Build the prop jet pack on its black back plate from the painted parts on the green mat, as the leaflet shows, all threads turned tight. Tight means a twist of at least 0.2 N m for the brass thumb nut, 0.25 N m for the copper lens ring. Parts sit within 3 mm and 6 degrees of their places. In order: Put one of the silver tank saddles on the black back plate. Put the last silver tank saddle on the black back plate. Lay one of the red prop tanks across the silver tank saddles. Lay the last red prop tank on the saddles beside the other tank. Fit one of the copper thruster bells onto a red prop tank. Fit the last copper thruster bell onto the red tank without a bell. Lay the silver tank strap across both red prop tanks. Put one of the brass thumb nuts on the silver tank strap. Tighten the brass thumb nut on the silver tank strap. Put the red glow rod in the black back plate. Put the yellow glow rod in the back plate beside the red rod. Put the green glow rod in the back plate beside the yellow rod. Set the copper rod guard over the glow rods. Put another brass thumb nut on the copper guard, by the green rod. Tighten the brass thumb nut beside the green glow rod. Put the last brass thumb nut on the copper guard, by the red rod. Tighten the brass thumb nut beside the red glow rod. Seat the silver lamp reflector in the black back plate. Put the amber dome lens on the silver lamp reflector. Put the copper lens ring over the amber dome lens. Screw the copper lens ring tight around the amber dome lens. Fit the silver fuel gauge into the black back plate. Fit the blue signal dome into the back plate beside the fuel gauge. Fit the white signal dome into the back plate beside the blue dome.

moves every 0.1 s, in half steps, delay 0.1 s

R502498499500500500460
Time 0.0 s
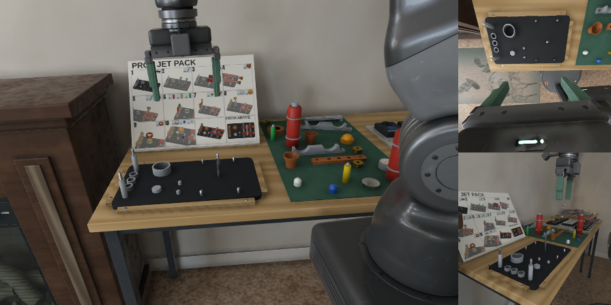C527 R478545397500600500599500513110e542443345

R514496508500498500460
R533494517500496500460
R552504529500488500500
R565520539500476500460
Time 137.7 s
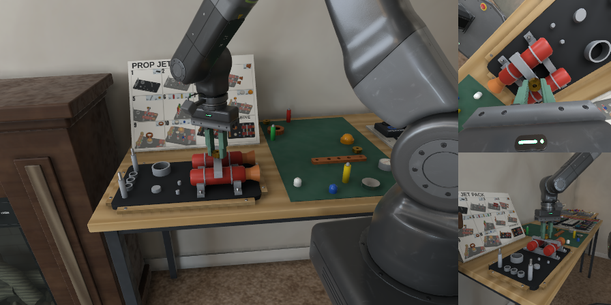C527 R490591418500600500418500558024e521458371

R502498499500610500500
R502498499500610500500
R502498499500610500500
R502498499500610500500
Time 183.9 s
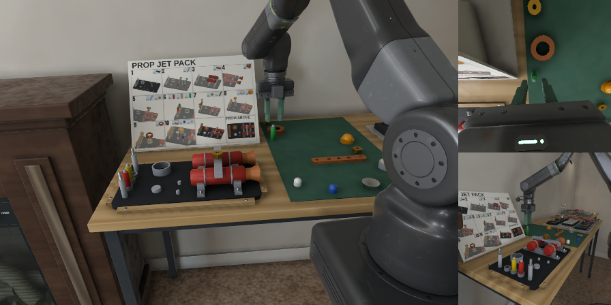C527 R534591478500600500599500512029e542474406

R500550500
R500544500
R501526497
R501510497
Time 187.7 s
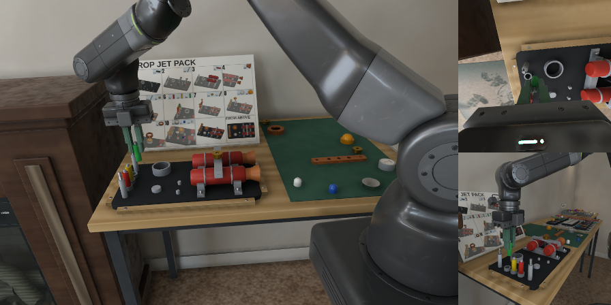C527 R435589424501600500600499506014e495480373

R488532492
R499514498
hold
hold
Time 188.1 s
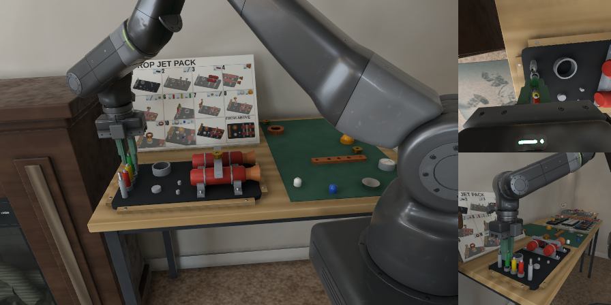C527 R431595422500600500600500506014e491485373

hold
R502502499
R502508499
R502510499501500502500
R504508499
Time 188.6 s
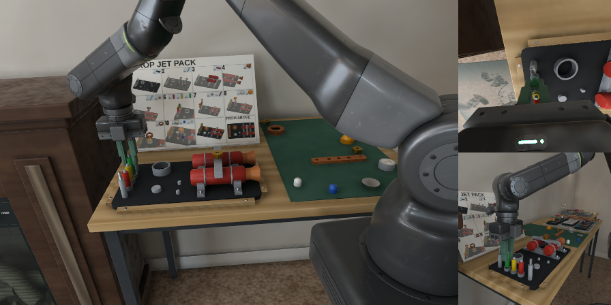C527 R431596422500600500600500506014e490486373

R504508499
R502510499
R502510499
R502504499
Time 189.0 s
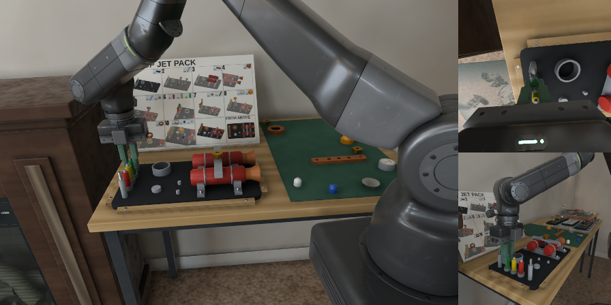C527 R432599422500600500600500506014e490487373

hold
hold
R502500499500500500523
hold
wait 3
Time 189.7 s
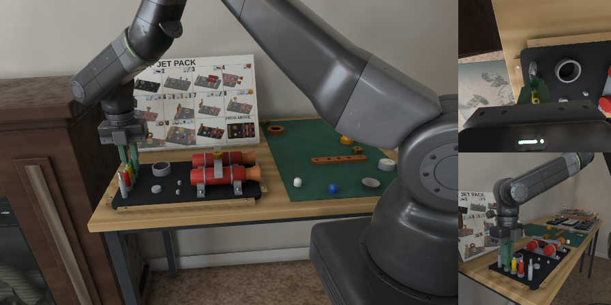C527 R432600423500600500600500506014e490487374

hold
R501488497
R501464497
R513442499
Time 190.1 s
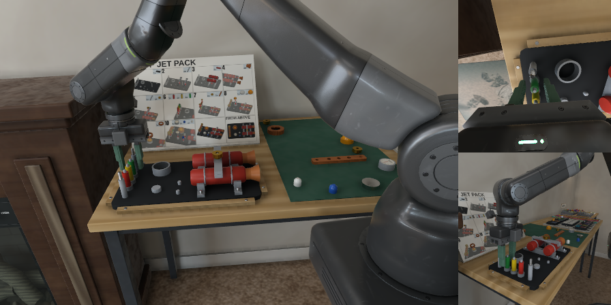C527 R432599423500600500600500506037e490487373

R548438503500494500500
R579450505500486500500
R599466506500478500500
R608480507500468500500
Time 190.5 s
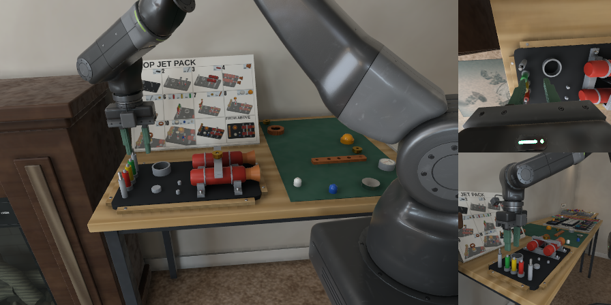C527 R441588424499600500599501511037e498476372

R611488508500464500500
R611492508502462499500
R611494508501462497500
R611494508499462498500
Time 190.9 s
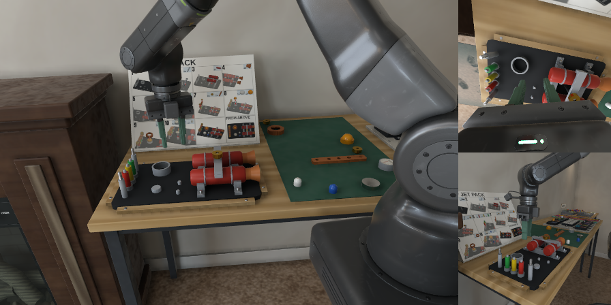C527 R464585426499600500593501536037e511465373

R611496510500462500500
R613498509500462500500
R612502508501462497500
R611504508501462497500
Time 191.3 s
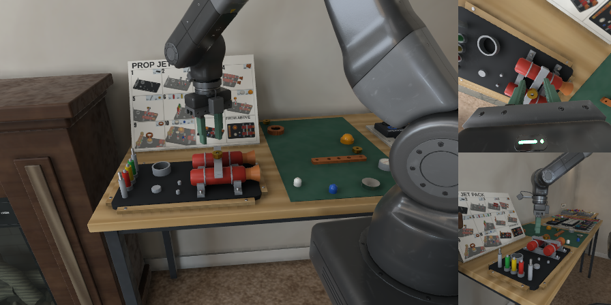C527 R486584428499600500581501559037e524458374

R609506509500462500500
R611510508500464500500
R611512508501462497500
R611514508501462497500
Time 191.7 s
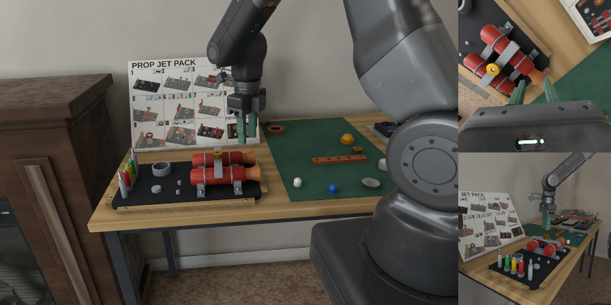C527 R513586431499600500558501581037e535455377

R609518509500462500500
R609520509500462500500
R609520509501462497500
R608522507501462497500
